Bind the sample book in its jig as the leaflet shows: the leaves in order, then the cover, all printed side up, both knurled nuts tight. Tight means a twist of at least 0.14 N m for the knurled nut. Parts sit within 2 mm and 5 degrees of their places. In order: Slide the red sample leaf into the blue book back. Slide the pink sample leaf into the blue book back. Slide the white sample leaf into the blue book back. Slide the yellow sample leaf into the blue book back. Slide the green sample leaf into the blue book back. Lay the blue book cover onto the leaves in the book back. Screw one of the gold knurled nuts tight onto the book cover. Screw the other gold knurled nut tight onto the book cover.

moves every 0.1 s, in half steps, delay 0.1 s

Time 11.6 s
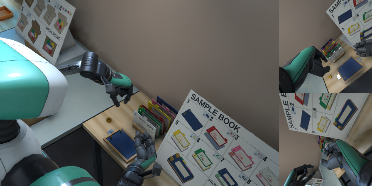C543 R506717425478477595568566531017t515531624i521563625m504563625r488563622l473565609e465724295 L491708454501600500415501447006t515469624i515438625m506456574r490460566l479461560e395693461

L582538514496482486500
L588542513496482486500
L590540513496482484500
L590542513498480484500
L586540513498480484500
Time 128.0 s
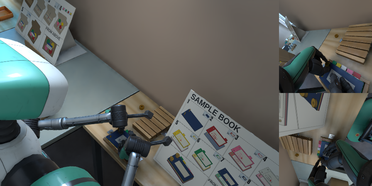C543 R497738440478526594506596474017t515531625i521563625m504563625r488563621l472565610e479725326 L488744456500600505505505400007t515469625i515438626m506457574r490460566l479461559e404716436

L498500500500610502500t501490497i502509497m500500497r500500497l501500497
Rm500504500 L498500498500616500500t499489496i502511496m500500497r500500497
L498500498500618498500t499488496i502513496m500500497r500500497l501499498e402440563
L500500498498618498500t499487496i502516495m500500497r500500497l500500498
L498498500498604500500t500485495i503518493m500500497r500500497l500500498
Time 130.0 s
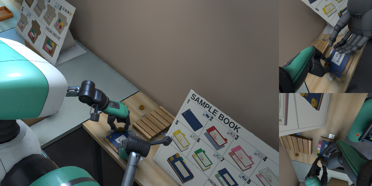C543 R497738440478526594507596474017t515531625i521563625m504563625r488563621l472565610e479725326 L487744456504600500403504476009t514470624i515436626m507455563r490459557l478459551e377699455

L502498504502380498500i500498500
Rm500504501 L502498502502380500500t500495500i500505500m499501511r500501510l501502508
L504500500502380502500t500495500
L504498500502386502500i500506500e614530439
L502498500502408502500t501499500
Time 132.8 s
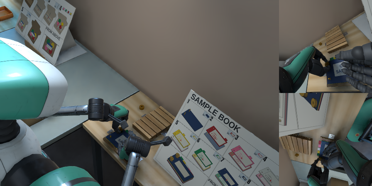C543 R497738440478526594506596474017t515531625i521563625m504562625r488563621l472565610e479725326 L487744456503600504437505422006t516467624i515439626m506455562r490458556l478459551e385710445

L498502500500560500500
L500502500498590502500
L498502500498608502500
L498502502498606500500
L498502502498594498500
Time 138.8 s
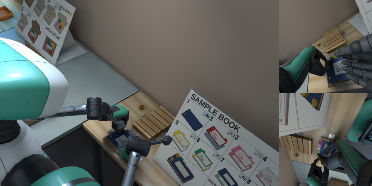C543 R497738440478527594507596474017t515531625i521563625m504564626r488563621l472565610e479725326 L487745456502600505437505423005t517466624i515437625m507455563r490458556l478458551e386714441

Lt497485495i503519494
L500500500500496500500t498493498i500509497
R502504498 L500500500500490500500t499500500i499500500
Rm500501500 L500500500500484500500t500501500i500499500
Rm500501500 L500500500500480498500t500501500i500498500
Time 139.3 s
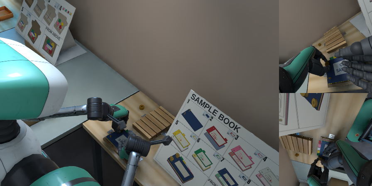C543 R497738440478527594507596474017t515531625i521563625m504563625r488563621l472565610e479725326 L487745456502600505441505420007t517468624i515436626m507455563r489457556l478458551e388715440

L502498500496474500500t500502500i500498500e524506491
L502498500492466502500t500503500i500497500
L504496500492452502500t500503500i500497500
L502498498496436502500t500503500i500499500m500500501r500501501l500500501
L502500498502434500500t499503500i500499500m500501505r500501502l500501501
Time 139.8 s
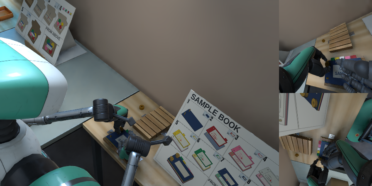C543 R497738440478527594507596474017t515531625i521563625m504563625r488563621l472565610e479725326 L487744456501600501469501405012t517471624i515433626m507455563r489457556l478458551e398717435

Rm500502501 L502500498508446500500m500502507r500502506l501502505
L500502498510466500500t499502500m500502508l501503505
R500502500 L500500500506484500500t499501500m499500505l501502505
Lm499499503r500500502l500500503
Lt499500500m500500502r500500502l500500503
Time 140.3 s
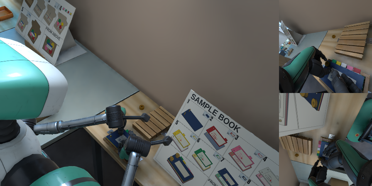C543 R497738440478527594507596474017t515531625i521563625m504563626r488563621l472565610e479725326 L487744456500600506502506400015t516474624i515432626m506457572r490460562l478461557e405719430

Lm500500502
Lr500500502
Lr500500502l501500501
hold
Rm501502500 Li500502500
Lt500495500i500506500
L500500504
L500500504500502502500i500507500
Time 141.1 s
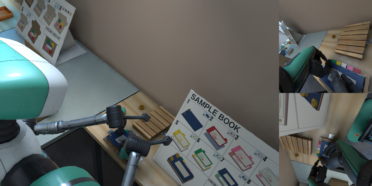C543 R497738440478527594507596474017t515531625i521563625m505562625r488563621l472565610e479725326 L487744456500600506502506400011t515472624i515435626m506457574r490460566l479461560e405719430

L500500502500504502500t500496500i500502499
Rm499503501 L500500500500508500500t500495499i501507498
L500500500500512500500t501484495i503517494m500500498r500500498l500500498
L500500500500516500500t502475490i505526489m500500497r500500497
L500500500500520500500t502473489i505527488m500500497l501500497
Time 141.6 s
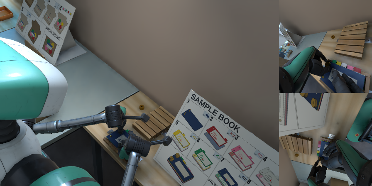C543 R497738440478527594507596474017t515531625i521563625m504563626r488563621l472565610e479725326 L487744457500600506496506400006t516469624i515439625m506457573r490460564l479461559e403718431

Rm500502500 L500500500500526500500i505528488m500500497r500500497l501499497e473494519
L500502500498528500500m500500497r500500497
L498502500498532500500m500500497l500500498
L496508500498534500500t500482493i503520491m500500497r500499497l500500498
L496508500500530500500t499481492i503521490m500500497l500500498
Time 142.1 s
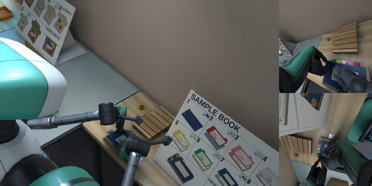C543 R497738440478527594507596474017t515531625i521563625m504563625r488563621l472565610e479725326 L487743457502600505472506404000t519462622i517445624m506456568r490460560l479460555e396717436

L498508500500520502500t499480491i504522489m500500497r500499497l500499498
L500508500500514502500
L500508500500512502500m500500497r500499498l500499498
L498508500500512500500
L498508500498512500500
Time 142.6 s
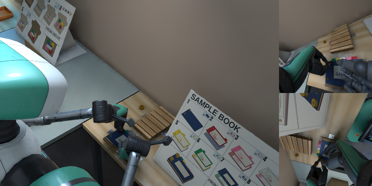C543 R497738440478527594507596474017t515531625i521563625m504563625r488563621l472565610e479725326 L487743457502600506457506410000t521461622i516445624m506456564r490458557l478459552e392716438

L498508500498516502500t497480491m500499499r500499499l500499499
L498508500500522502500
L498508500500520502500
hold
hold
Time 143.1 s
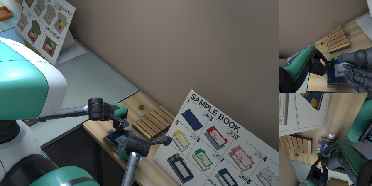C543 R497738440478527594507596474017t515531625i521563625m504563625r488563621l472565610e479725326 L487743457503600505445506417000t523461622i516445624m507455563r490457556l478458551e388714440

L500500500500500500500
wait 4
Lt496482492i504520490m500500501r500500501l500500501
Lt494494497i502508496m500499503r500501502l500500502
Lt492510501i499491500m500501508r500502506l501502504
Lt492516502i499485501m500501506r500503507l501502505
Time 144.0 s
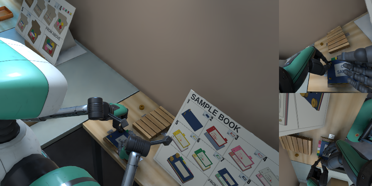C543 R497738440478527594507596474017t515531625i521563625m504563625r488563621l472565610e479725326 L487743457503600505445506417000t523462622i516444624m507455565r490458557l478458552e388714440

Lt493518502i498483501m500501504r500501507
Li499490501m500500502
Lt500504500i500497500m500500502r500500502l500500502
Lm500500502r500500502
Lt501499500i500501500m500500502r500500501l500500502
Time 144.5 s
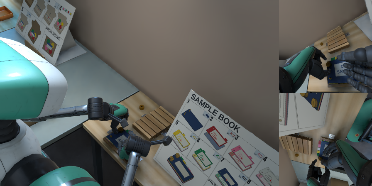C543 R497738440478527594507596474017t515531625i521563625m504563625r488563621l472565610e479725326 L487743457503600505445506417022t515479624i515428625m507456571r490460565l478460557e388714440

Lm500500502
L500502500500498500500
L500506500500494500500m500500502l501501501
L500508500498488500500
L500504500498486500500
L502496500498488502500
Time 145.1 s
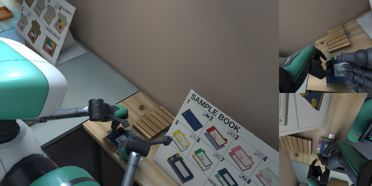C543 R497738440478527594507596474017t515531625i521563625m504563625r488563621l472565610e479725326 L487744457503600504450505413021t515478624i515428625m507456574r490460566l479461560e389715439

L504488498494492504500
L504484498492496506500
hold
L500496500498500502500
hold
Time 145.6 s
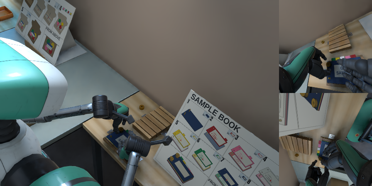C543 R497738440478527594507596474017t515531625i521563625m504563625r488563621l472565610e479725326 L487742456500600501454500411021t515478624i515428625m507456575r490460566l479461560e393715439

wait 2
Lt500496500i500504500
R500504500m500503500 L502500500498498498500t500494499i500506499m500500499r500500499
L502500502498484498500t500499500i500501500m499500500r499500500
L500502502500466500500t500498500i500503500
L500506500500450500500t501488498i502513497m500500498r500500498l500500498
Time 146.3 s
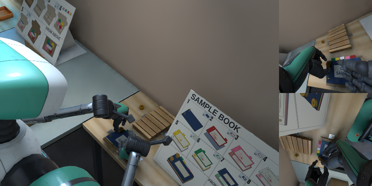C543 R497738440478527594507596474016t515531625i521563625m504562625r488563621l472565610e479725326 L488742456501600499460500408015t515475624i515432625m506456574r490460566l479461560e396716437

Rm500504501 L502512500500442500500t500500501i500501500m501500500r501500500l500499500
L502512498506448500500t500490498i501509498m500500498r500500499l500500499
L500508498512460500500t499506501i498492502m500500501r500500501l500500501
Rm500504501 L500506498510478500500i499493502
Lt500507501i499491501
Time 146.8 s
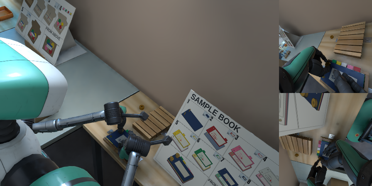C543 R497738440478527594507596474017t515531625i521563625m504562625r488563621l472565610e479725326 L488744456501600505500505400009t515470623i515436625m506457573r490460565l478461559e405719430

Lt500503501i500496501
Li500500499
Li500502500
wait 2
Rm499504501 L500500502500500502500t500494500i500505500
Li500506500
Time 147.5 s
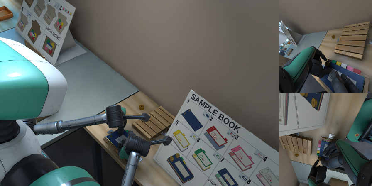C543 R497738440478527594507596474017t515531625i521563625m504563625r488563621l472565610e479725326 L488744456500600505502505400014t515474625i515433626m507457574r490460566l478461559e405718430

L500500502500502502500t500494500i500506500
L500498502500504500500t500495500i500506500
L500498502500508500500t500498499i500503499e492496512
L500500500500512500500t501487496i502512496m500500499r500500499l501500499
Rm500503501 L500500500500518500500t502476491i504522491m500500497r500500497l501500497
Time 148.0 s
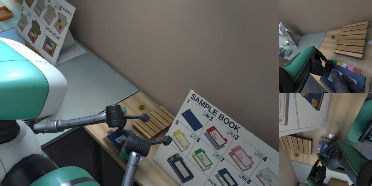C543 R497738440478527594507596474017t515531625i521563625m504563625r488563621l472565610e479725326 L488744457500600506498506400008t515470625i515438626m507456574r490460566l478461559e404718431

L498500500500524500500t503469487i505528487
L498498500500528500500m500500497r500500497l501500497
L498498500500528500500t501471488i505529487m500500497r500500497l501500498
L498498502500530500500m500500497l500500498
L496500502500534500500t500472488m500500497r500500497l500500498
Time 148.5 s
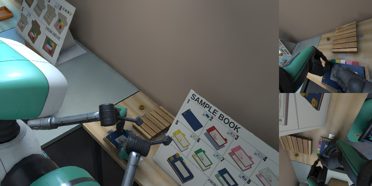C543 R497738440478527594507596474017t515531625i521563625m504563626r488563621l472565610e479725326 L488744456501600506473506404004t518467624i517441625m507456569r490460561l479461555e397717435

Rm501503500 L496500502500536500500
L492508502500534502500t499478490i503521489m500500497r500499497l500499498
L494508504500532502500t499477490m500500497l500499498
L494508504500528502500
L496508504500518502500m500499498r499499499l500499499
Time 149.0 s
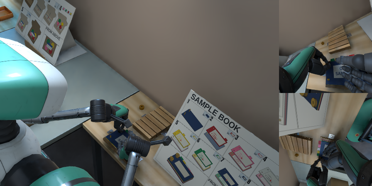C543 R497738440478527594507596474017t515531625i521563625m504563625r488563621l472565610e479725326 L488743456503600505449506414000t522462623i517445624m507456565r490460558l479460552e391715439

hold
Rm500504500 L496508502
Li504522489m500500499r500499499l500499499
Rm499504500 L500500502500500500500
hold
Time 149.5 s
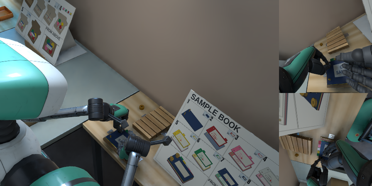C543 R497738440478527594506596474016t515531625i521563625m504562624r488563621l472565610e479725326 L488743456504600505444506417000t523461623i516445624m507455563r490458556l478458551e388714440

Rm499505501
hold
L500500500500500500500
Rm500505502
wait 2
Lr500499500
Rm500503500 Lt496482492i504518491m500500501l500500501
Lt494496497i501504497m500499504r500502502l501502504
Rm500502500 Lt493512501i499489501m500501508r500502506l501502506
Lt493517502i499484502m499501509l501502507
Lt492519502i498483502
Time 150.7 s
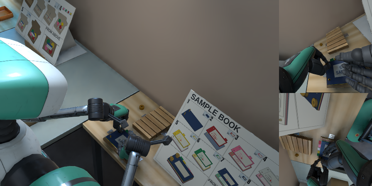C543 R497738440478527594507596474017t515531625i521563625m504563625r488563621l472565610e479725326 L488743456504600505444506417002t519465623i516440624m507456569r490460560l479460556e388714440

Li499491501m500501503r500500502
Lt499503500i500498500m500500502r500500502l500500501
Lt501499500r500500502
Lr500500502
Lr500500502
L498502502500496500500t500499500
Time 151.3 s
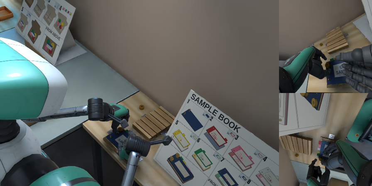C543 R497738440478527594507596474017t515531625i521563625m504563625r488563621l472565610e479725326 L488743456504600505444506417021t515478624i515428626m506456574r490460565l478461559e388714440

L496506504500490502500
L496506502498486502500
L500504502498484500500
L502496500496488502500
L502486500492494506500
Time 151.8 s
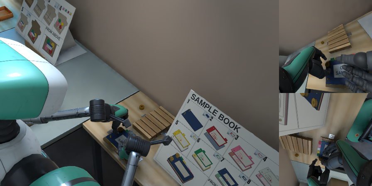C543 R497738440478527594507596474017t515531625i521563625m504563625r488563621l472565610e479725326 L487744457502600504453504412021t515478624i515428626m506456574r490460566l479461559e391716438

L504484500492500506500
L502492500
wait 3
Li500501500
L502500500500498500500t501492499i501509499m500500499r500500499
L502500500498482500500t500499500i500503500m500500501r500500501
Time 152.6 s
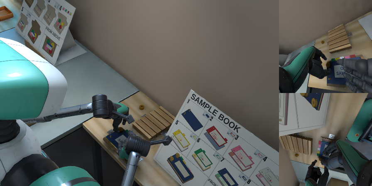C543 R497738440478527594507596474017t515531625i521563625m504563625r488563621l472565610e479725326 L487742457500600500453500412020t515478624i515428626m506456574r490460566l479461559e393715439

L502500500498466500500t500496499i500505499m500500499r500500501
L500506500500450500500t501486497i501514496m500500498r500500498l500500498
L500512500502442500500t500498500i500503500m500500499r500500499l501500500
L500512498506446500500t501492498i501508498m500500499r500500498l500500499
L502508498512460500500t499508502i499491502m500500502r500500501l500500501
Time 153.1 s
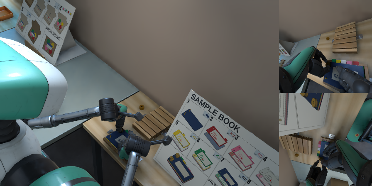C543 R497738440478527594507596474017t515531625i521563625m504563625r488563621l472565610e479725326 L488743457500600500488500401004t516467623i516440624m506457573r490460565l479461558e403718432

L500506498510478500500t499507502i498491502l500500501
L500504500t499509502i498489502
Lt500504501i499495501r500500501
Lt500501500i500500499
Lt500499500i500502500
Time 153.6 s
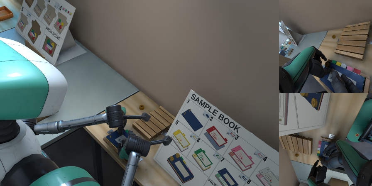C543 R497738440478527594507596474017t515531625i521563625m504563625r488563621l472565610e479725326 L488744456500600506502506400016t515475625i515432625m506456574r490460566l479461559e405718430

hold
Rm501503500
hold
Lt500496500i500504500
Rm500504501 L498502500t500494500i500507500
hold
L498502500t500495500i501507500
L498500500500504502500t500498499i500504499e496496510
L500500500500508502500t501488496i502514495m500500498r500500498l500500499
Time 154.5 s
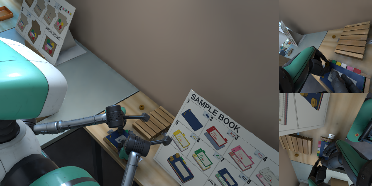C543 R497738440478527594506596474017t515531625i521563625m504563625r488563621l472565610e479725326 L487744456500600506501506400008t515470625i515437627m506457574r490460566l479461559e404718431

L500500500500514500500t502477491i504524490m500500497r500500497l500500497
Rm499504501 L500500500500518500500t503471488i506530486l501500497
L500500500500522500500m500500497r500500497
L500500500500526500500t501472488m500500497r500500497l501499498
L498498500500530500500t499473489m500500497l500500498
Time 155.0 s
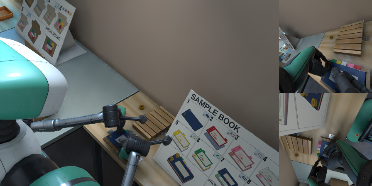C543 R497738440478527594507596474017t515531625i521563625m504563625r488563621l472565610e479725326 L487744456500600506487506401005t518467624i515439626m506456571r490460562l479461556e400718434

L496498500500532500500i506530486m500500497r500500497l500500498
L498500500500534500500t497473489m500500497l500500498
L498500502500536500500m500500497r500499497l500499498
L496500502500534500500
Rm501504501 L496500502500532500500t496473489m500500497r500499498l500499498
